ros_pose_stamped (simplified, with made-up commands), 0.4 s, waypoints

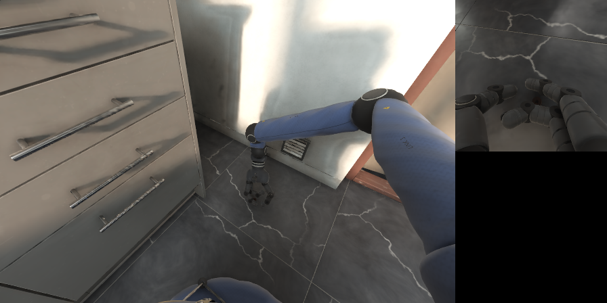R 629 -41 25, -55 -7 -83, 19 96 -21, 1, tips 0 -37 167, 15 -2 169, -15 -25 119. Base. Head 10 45. Camera 134 12 865, 69 12 -71, 17 -99 0
pose: {position: {x: 0.6291, y: -0.0406, z: 0.0254}, orientation: {x: -0.124, y: -0.949, z: 0.072, w: 0.280}}
gripper: {position: 0.0012}
thumb: {thumb_x: 0.0000, thumb_y: -0.0370, thumb_z: 0.1670}
index: {index_x: 0.0152, index_y: -0.0016, index_z: 0.1689}
middle: {middle_x: -0.0152, middle_y: -0.0251, middle_z: 0.1189}
base: {forward: 0.0000, left: 0.0000, turn_left: 0.000}
head: {pan: 0.173, tilt: 0.787}

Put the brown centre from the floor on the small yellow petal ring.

pose: {position: {x: 0.6337, y: -0.0342, z: 0.0328}, orientation: {x: -0.101, y: -0.993, z: 0.011, w: 0.059}}
gripper: {position: 0.0013}
thumb: {thumb_x: 0.0000, thumb_y: -0.0366, thumb_z: 0.1678}
index: {index_x: 0.0152, index_y: -0.0010, index_z: 0.1697}
middle: {middle_x: -0.0152, middle_y: -0.0250, middle_z: 0.1189}
head: {pan: 0.172, tilt: 0.787}
